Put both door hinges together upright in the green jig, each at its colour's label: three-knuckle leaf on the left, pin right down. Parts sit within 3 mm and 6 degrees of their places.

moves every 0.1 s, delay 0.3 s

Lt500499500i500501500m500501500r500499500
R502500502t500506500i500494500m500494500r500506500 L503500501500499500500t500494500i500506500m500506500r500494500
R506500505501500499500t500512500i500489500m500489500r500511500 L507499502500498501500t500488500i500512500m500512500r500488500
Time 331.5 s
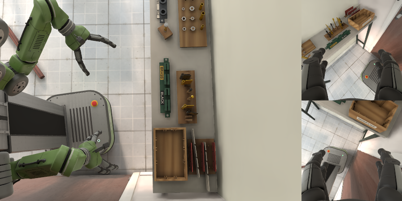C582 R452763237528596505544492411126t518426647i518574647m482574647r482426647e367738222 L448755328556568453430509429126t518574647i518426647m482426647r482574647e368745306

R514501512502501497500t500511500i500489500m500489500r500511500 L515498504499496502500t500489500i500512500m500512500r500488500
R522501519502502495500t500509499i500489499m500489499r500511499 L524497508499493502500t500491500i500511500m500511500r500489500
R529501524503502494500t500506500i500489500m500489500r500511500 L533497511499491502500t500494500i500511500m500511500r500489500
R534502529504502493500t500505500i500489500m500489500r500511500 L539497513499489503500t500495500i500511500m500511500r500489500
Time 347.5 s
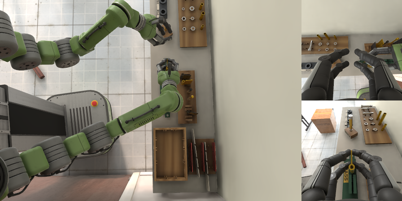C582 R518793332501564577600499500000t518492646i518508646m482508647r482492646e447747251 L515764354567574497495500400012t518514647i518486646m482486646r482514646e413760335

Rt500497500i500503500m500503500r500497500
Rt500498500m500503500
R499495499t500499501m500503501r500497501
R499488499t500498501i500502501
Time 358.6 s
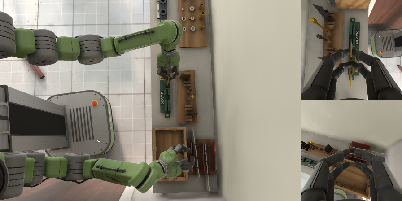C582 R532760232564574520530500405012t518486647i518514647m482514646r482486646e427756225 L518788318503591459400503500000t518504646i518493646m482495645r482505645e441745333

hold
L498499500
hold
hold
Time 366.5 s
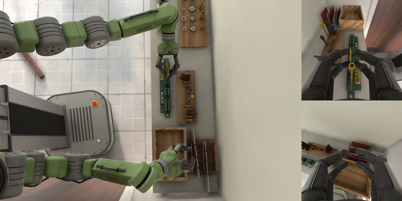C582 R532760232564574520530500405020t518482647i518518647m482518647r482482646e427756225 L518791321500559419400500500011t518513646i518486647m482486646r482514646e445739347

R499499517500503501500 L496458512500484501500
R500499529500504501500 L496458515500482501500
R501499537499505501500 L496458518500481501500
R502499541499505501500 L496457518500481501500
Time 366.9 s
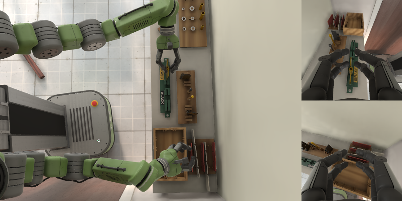C582 R532760235564574519528500404020t518482647i518518647m482518647r482482646e427756226 L518774323509560420401500488011t518513646i518486647m482486646r482514646e438744346

R502499542500505501500 L496458518500482502500
R501499541501505500500 L496458517500482502500
R501499541500505500500e508497519 L496459516501482501500
R501500541500505501500e510496520 L496460516501482501500
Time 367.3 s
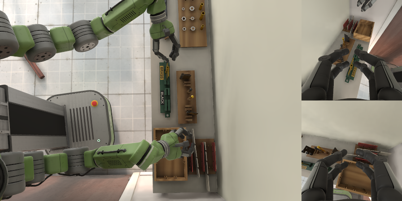C582 R533760251564576514521500402020t518482647i518518647m482518647r482482646e429754233 L517756331531561427408499461011t518513646i518486647m482486646r482514646e432746348

R502499541500505501500e511493521 L497467517501481501500
R502499541500505501500e510491522 L497477517501481501500
R501499541500504501500e510491523 L496488516500482501500
R501499542501504500500e510489523 L496495516501482501500
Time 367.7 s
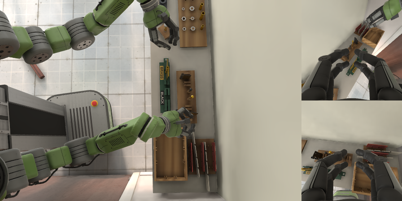C582 R534760269564576509513500401020t518482647i518518647m482518647r482482646e433752241 L516739339548562438422498437011t518513646i518486647m482486646r482514646e430744349

R501500541501505500500e509488524 L497498516501481501500
R501501541500505501500e511488525 L497499516501481501500e496504497
R502506540500505501500 L497499516501481501500
R502516540500505501500 L497499516501481501500
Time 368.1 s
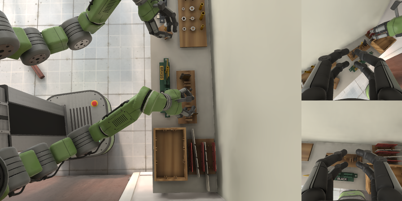C582 R535760287564577504506500400020t518482647i518518647m482518647r482482646e437748251 L516734347562564455443497418011t518513646i518486647m482486646r482514646e426746348

R502524540501505500500 L497499515501481501500
R501530540501504500500 L497499515501482501500
R501532535500504500500 L497499515502482501500
R501531527500504501500 L497499516502481501500
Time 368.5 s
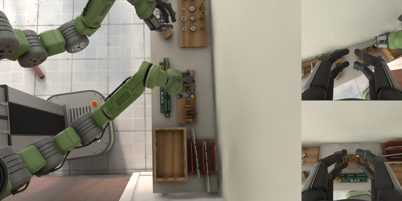C582 R537765305562578498498499400020t518482647i518518647m482518647r482482646e441743262 L515734356571566474468497405011t518513646i518486647m482486646r482514646e423749346

R500528517501503500500 L497499515501481501500
R499523506501501500500 L498499514501481501500
R499517500 L498498511502483501500
R499511498 L498498507501486501500
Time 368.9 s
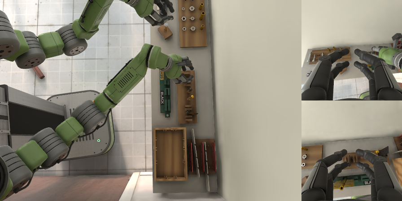C582 R538778319561579494491499400020t518482647i518518647m482518647r482482646e443738270 L515735364574567496495499400011t518513646i518486647m482486646r482514646e422750343

R499506498 L498499503501490501500
L499499501
hold
hold
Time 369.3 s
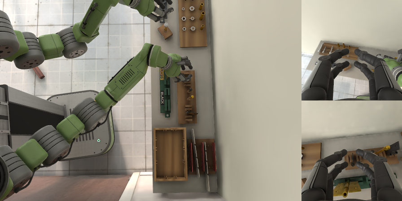C582 R538785320561579494491500400020t518482647i518518647m482518647r482482646e443739270 L514734369572568513518500402011t518513646i518486647m482486646r482514646e423750341

hold
R499499498
L499499498
R499499496 L500499497
